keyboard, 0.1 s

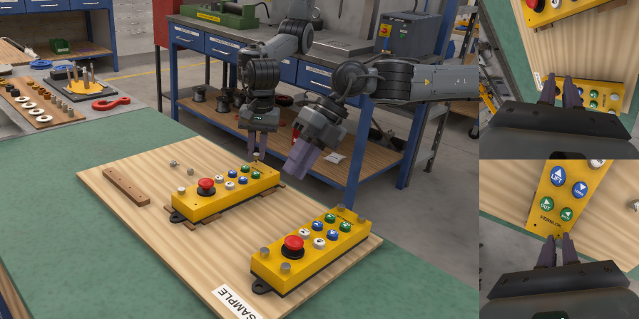R 66 477 938, 0 100 0, -98 0 19, 16. L 132 407 734, -45 85 -27, 81 52 28, 18. Base. Camera 565, 2 47 88, 100 -5 0

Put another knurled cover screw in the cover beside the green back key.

R> d1 x16
